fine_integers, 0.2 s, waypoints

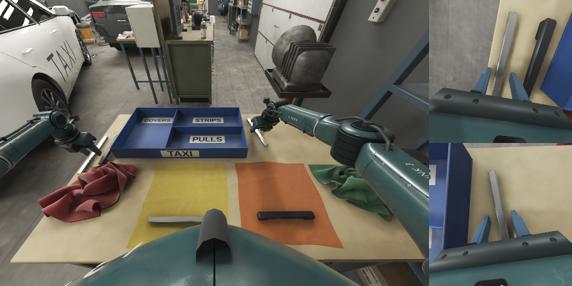R 715 -216 20, 46 12 -88, 26 -96 1, 44. L 559 532 19, 20 0 -98, 1 -100 0, 40. Base. Head 0 45. Camera 111 0 527, 71 0 -71, 0 -100 0
71517,-21599,2049,-29665,-4037,-7477,4416,55938,53158,1910,-31249,-83,-3200,4046,0,0,0,-5,7853

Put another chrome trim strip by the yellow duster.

71515,-21594,2050,-29665,-4035,-7474,4416,55940,53164,1624,-31249,-85,-3202,4046,-2,0,0,-5,7861
